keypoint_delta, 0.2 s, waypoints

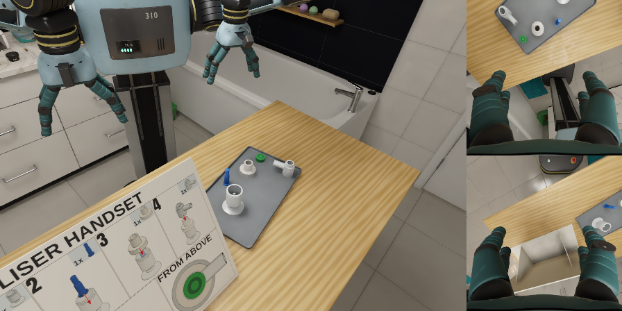R -262 327 455, 0 100 0, 92 0 39, 112, tips 19 -66 131, 19 66 131, -19 66 131, -19 -66 131. L 16 350 721, 0 100 0, -92 0 -39, 112, tips 19 66 131, 19 -66 131, -19 -66 131, -19 66 131. Base. Camera 641, 4 67 74, 100 -6 0

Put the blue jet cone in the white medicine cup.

R499507497531508518500490503t500512500i500488500m500488500r500512500 L500512491513501511488501490t500488500i500512500m500512500r500488500
